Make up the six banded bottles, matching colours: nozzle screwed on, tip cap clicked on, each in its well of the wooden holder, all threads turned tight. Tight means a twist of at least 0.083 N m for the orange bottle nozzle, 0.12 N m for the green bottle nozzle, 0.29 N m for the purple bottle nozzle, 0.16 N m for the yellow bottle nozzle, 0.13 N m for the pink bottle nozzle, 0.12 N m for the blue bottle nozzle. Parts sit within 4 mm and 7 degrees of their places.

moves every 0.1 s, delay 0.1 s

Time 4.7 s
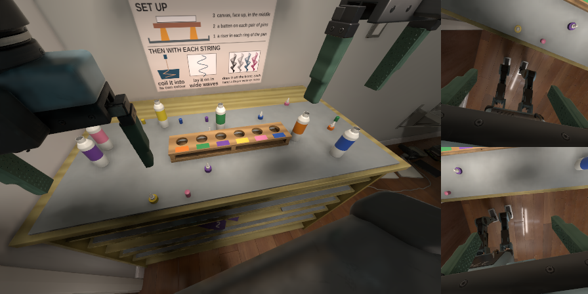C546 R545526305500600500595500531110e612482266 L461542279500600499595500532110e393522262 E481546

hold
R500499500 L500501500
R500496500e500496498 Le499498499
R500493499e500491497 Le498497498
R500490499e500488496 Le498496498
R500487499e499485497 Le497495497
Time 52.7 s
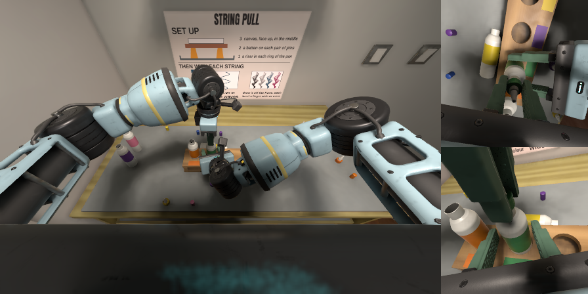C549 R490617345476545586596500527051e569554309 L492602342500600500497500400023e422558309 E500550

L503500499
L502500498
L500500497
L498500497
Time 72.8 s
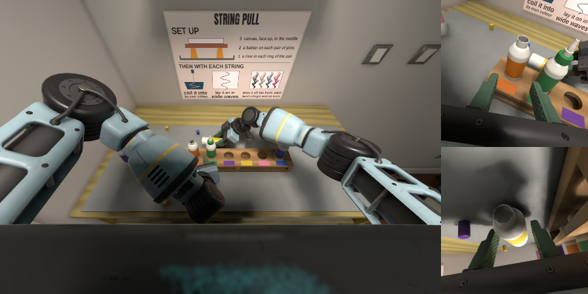C549 R493632368430571506491500400050e575574303 L478612328476546586596500527050e433543311 E500550

hold
R500501500500500500495
R500500500500501500495
R500500500
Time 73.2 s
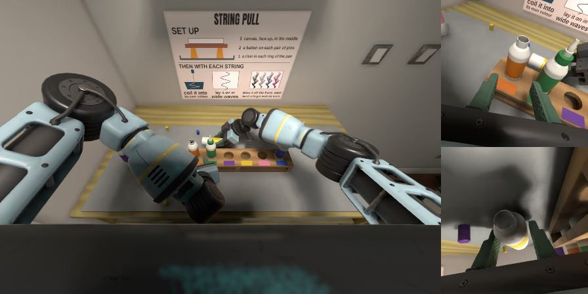C549 R493633368430571506491500400044e574575303 L478612328476546586596500527050e433543311 E500550

R500500500500500500495
hold
R500500500500500500495
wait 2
R500499500
R500494500
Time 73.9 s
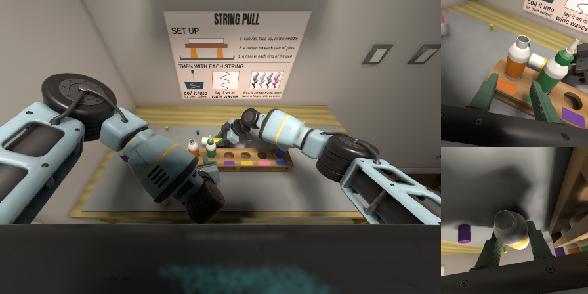C549 R493633368430571507490500400037e575575303 L478612328476546586596500527050e433543311 E500550

R501489501501499500500
R504487503505497499500
R507487505509493499500
R513485508516488497500e512489501
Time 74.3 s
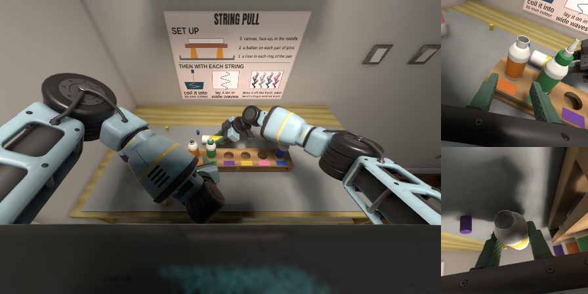C549 R494629369430571508492503400037e576573303 L478612328476546586596500527050e433543311 E500550

R518482510523484496500e518487500
R523479509529480494500
R528477508533476492500
R530477503534475491500
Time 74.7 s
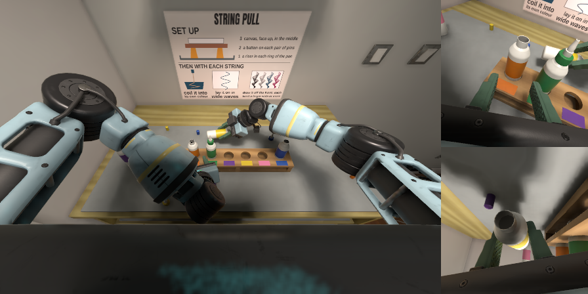C549 R501622372432572515517534408037e584568303 L478612328476546586596500527050e433543311 E500550

R529478497533475490500
R527479489534474488500e536485488
R523480483534474486500e536483486
R519484478532474485500e533485484
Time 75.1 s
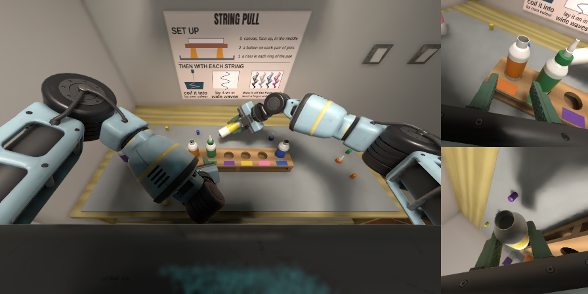C549 R514612371436573526555566449037e599563299 L478612328476546586596500527050e433543311 E500550

R516487474532473484500e530487484
R513490473532473483500e527488484
R510494472531473481500e522490485
R508497471531473480500e519491486
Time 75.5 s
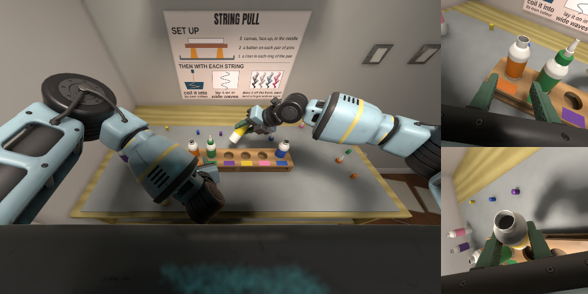C549 R521606360442573537580560508037e612556291 L478612328476546586596500527050e433543311 E500550

R507498472530474480500e516492487
R506502475525478481500e512495489
R504502480521482484500e508496492
R502505486514487488500
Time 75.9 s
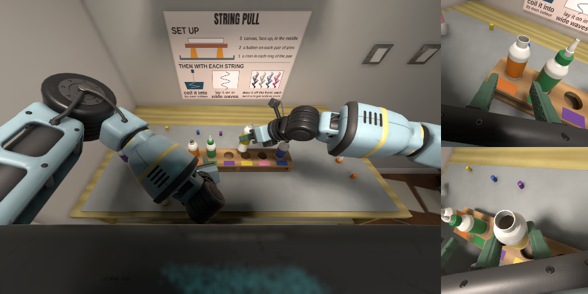C549 R524605348448571547579520558037e619553286 L478612328476545586596500527050e433543311 E500550

R501507491509492492500
R501503496
R501501499501499499500
hold
